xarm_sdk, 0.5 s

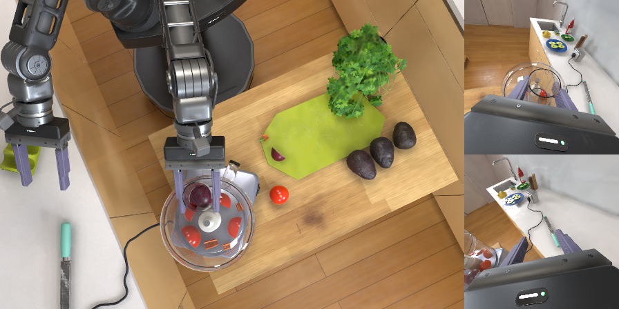R 499 -467 336, 70 -43 -57, -52 -85 0, 70. L 684 -186 376, 75 -33 -58, -40 -92 -1, 56. Camera 706 -123 1179, -11 5 -99, 42 91 0
right.set_servo_cartesian([498.8, -467.0, 335.5, 179.7, -55.1, -31.0])
right.set_gripper_position(543)
left.set_servo_cartesian([684.5, -186.3, 376.1, -179.4, -54.9, -24.2])
left.set_gripper_position(436)

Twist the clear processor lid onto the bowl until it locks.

right.set_servo_cartesian([498.6, -467.2, 335.5, 179.7, -55.2, -31.0])
left.set_servo_cartesian([685.9, -186.9, 367.5, -179.9, -54.5, -23.7])
left.set_gripper_position(361)
